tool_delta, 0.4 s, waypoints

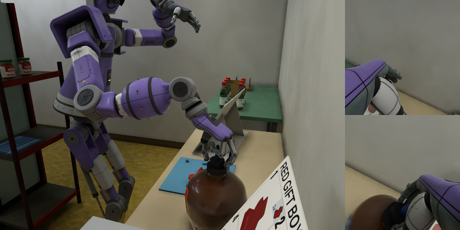R 122 344 661, -1 100 -1, 87 1 -49, 46, tips 15 16 125, 24 77 125, 6 77 125, -10 40 64. L 56 -36 1190, 7 63 -78, -98 -11 -18, 96, tips 15 12 123, 21 -106 124, 4 -106 125, -13 -107 122. Base. Camera 572, 0 30 95, 100 1 0

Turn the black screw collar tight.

R498501499499501401489t500505500i500495500m500495500r500500502 L500500500500500500500 B499500500
